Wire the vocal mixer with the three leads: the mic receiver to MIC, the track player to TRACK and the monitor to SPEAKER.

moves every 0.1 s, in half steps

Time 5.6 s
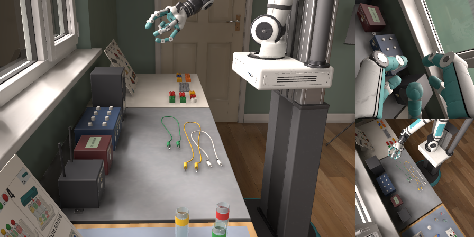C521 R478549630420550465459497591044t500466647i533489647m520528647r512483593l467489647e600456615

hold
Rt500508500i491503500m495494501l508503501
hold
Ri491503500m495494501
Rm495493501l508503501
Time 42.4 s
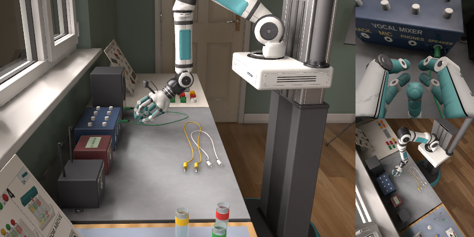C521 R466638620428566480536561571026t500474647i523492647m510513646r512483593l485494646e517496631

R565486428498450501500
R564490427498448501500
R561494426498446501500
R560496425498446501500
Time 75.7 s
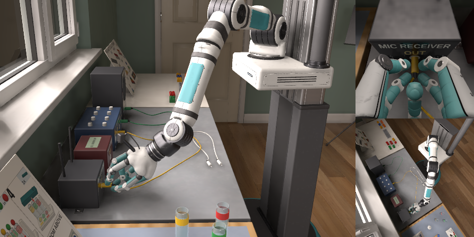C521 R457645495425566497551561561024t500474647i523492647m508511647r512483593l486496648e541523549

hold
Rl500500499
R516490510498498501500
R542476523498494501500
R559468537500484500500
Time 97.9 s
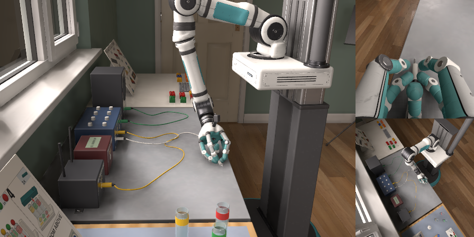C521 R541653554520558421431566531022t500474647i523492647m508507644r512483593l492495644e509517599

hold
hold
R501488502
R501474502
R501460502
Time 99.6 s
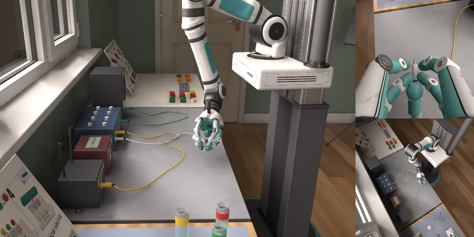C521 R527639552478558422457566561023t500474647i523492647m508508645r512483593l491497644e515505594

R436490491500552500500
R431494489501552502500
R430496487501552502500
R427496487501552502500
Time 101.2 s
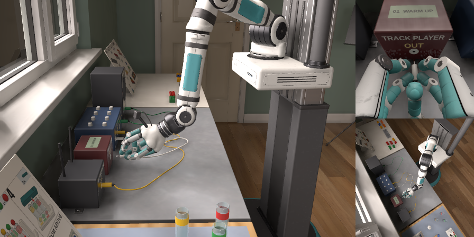C521 R459644544419559499547565560023t500474647i523492647m508508645r512483593l491497644e531508564

hold
hold
R501498502
hold
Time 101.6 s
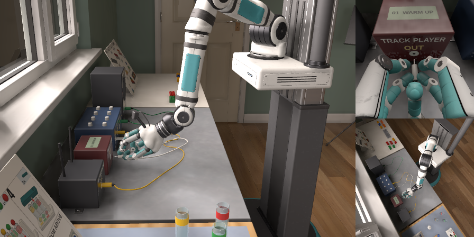C521 R458644544419559499547565559023t500474647i523492647m508508645r512483593l491497644e530509564

hold
R496498501500502503500
R490498498500504503500
R489498499500504500500
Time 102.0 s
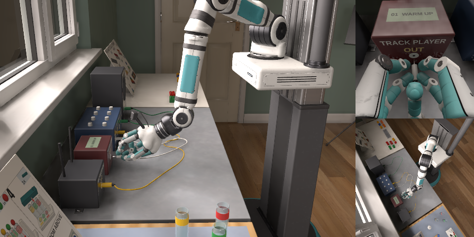C521 R457644543419558500548566558023t500474647i523492647m508508645r512483593l491497644e530510564

R489496499
R490496503
R491498502
R491496502
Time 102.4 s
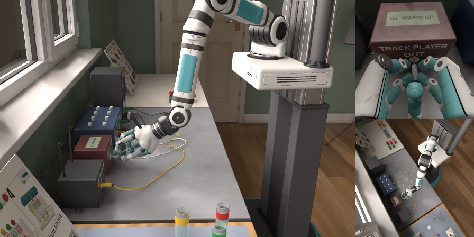C521 R454644543419559501548565558023t500474647i523492647m508508645r512483593l491497644e529510565

R491496502
R490494500
R490496500
R488496502
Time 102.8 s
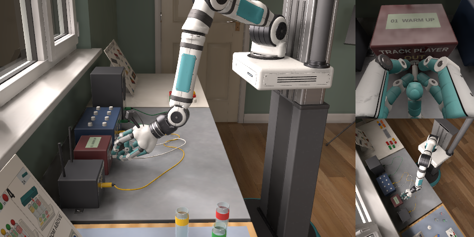C521 R453644543419559501548565558023t500474647i523492647m507509645r512483593l490498644e529510565

R491496502
R496496501
R498498501
hold
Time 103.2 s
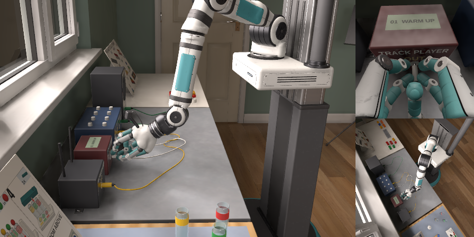C521 R453644543419559501548565558023t500474647i523492647m507509645r512483593l490499644e529510565

hold
hold
Rm505506500l492498500
hold
Rm505506500l492497500
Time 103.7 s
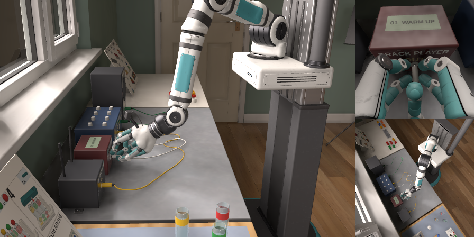C521 R452644543419559501548565558026t500474647i523492647m509512644r512483593l486498644e529511566

Rl494497501
Rm499499501l500499501
Rm497497501l504500502
Rm496496501l505500501
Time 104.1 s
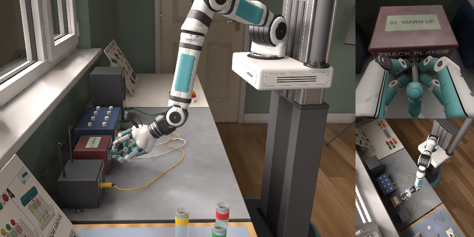C521 R452644543419559501548565558027t500474647i523492647m510514646r512483593l484496646e529511566

Rm497497501l504500501
hold
hold
hold
R511498504500496500500
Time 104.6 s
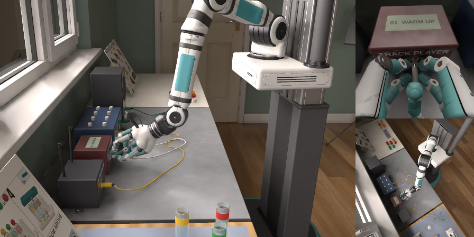C521 R452644543419559501548565558025t500474647i523492647m509512647r512483593l486496646e529511565

R518500503500494500500
R519502505500492500500
R515502503498494501500
R511502504
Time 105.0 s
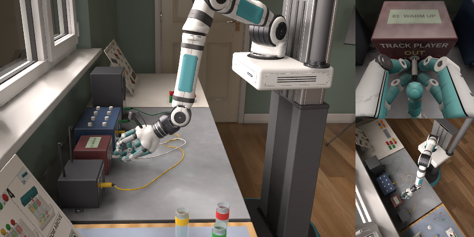C521 R456644544419559497545566560025t500474647i523492647m508511647r512483593l487496646e529510566

R504500502500498500500
hold
hold
Rm494492497l509503498
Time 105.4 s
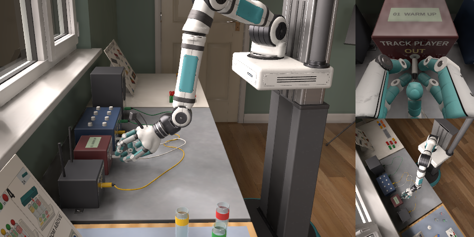C521 R456645544419559496545566561025t500474647i523492647m508511647r512483593l487496646e529510566

hold
hold
Rm494492496l509503496
Rm492490494l513504493
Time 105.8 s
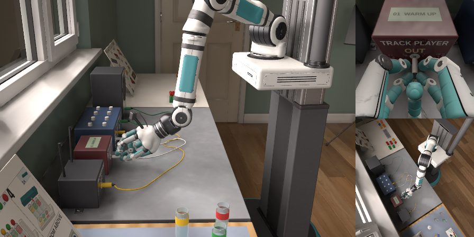C521 R456645544419559496545565561022t500474647i523492647m506508647r512483593l491497647e529510566

Rm491490493l514505492
Rm489489491l515506490
Rm487489489l515507489
Rl515508489
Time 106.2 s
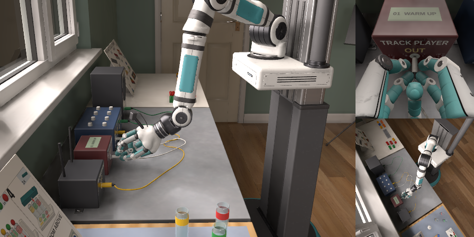C521 R456645544419559496545565561021t500474647i523492647m506506647r512483593l492496647e529510566

hold
hold
R494496502
R490496500
R486496501
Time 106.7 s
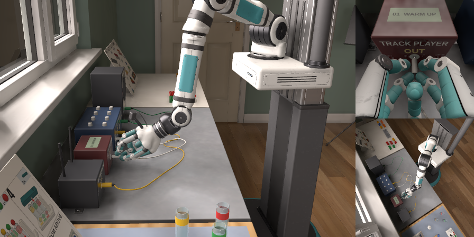C521 R456645544419559496545565561021t500474647i523492647m505507646r512483593l491497646e529510566

R483498501
R482496500m497494497l507501497
R480496498m496489494l512500494
R479496499m495485492l516500491
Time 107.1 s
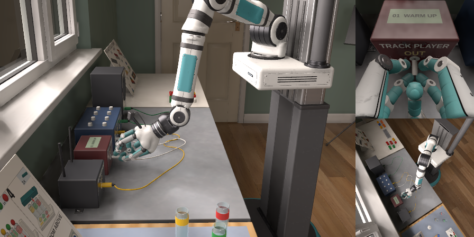C521 R455645544420559496545565561022t500474647i523492647m504510647r512483593l490499647e528510566

R477496501m496484491l518498490
R476494499m497482490l519497489
R482496500m496483490l518497489
R494498499
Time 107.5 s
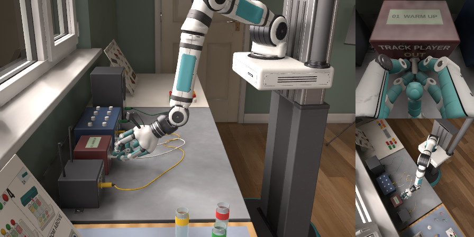C521 R454645544420560496546565561021t500474647i523492647m507506646r512483593l493495645e528510567

R506500501
R504498502
Rm492501498l502509499
Rm486502497l503514498
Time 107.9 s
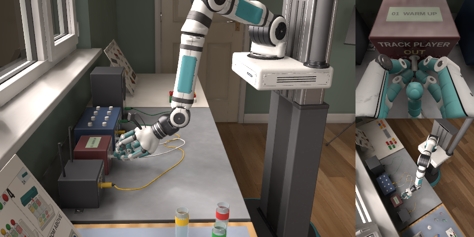C521 R455645544419559497545565561021t500474647i523492647m509503645r512483593l495492645e528511566

Rm485500496l506515496
Rm483497493l509516493
Rm484493491l512514490
Rm492502497l500508497
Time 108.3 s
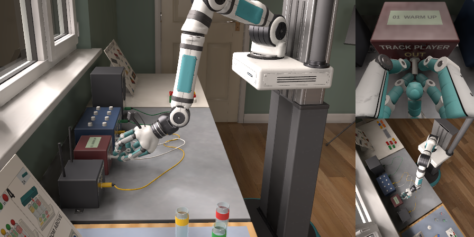C521 R454645544419558496545566561023t500474647i523492647m504510648r512483593l490500648e528511566

Rm498506499l494504500
Rm502508501l491501501
Rm508505501l492497501
Rm509500501l497494500
